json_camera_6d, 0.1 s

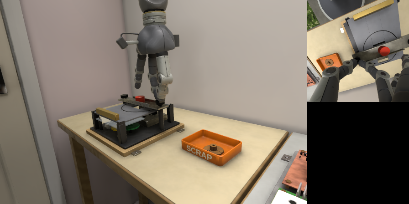R 16 -26 503, 7 97 25, -33 -22 92, 2, tips 0 -14 176, 30 121 160, 0 12 179, -30 120 161. Camera 1028, -7 -97 -25
{"arm": {"position": [0.016, -0.026, 0.503], "rotation": [-0.942, 0.146, -0.301, -0.327, -0.217, 0.920], "gripper": 0.002, "thumb": [0.000, -0.014, 0.176], "index": [0.030, 0.121, 0.160], "middle": [0.000, 0.012, 0.179], "ring": [-0.030, 0.120, 0.161]}}

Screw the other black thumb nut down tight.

{"arm": {"position": [0.017, -0.025, 0.503], "rotation": [-0.992, 0.041, 0.116, 0.101, -0.258, 0.961], "gripper": 0.000, "thumb": [0.000, -0.008, 0.174], "index": [0.030, 0.113, 0.166], "middle": [0.000, 0.003, 0.175], "ring": [-0.030, 0.112, 0.168]}}
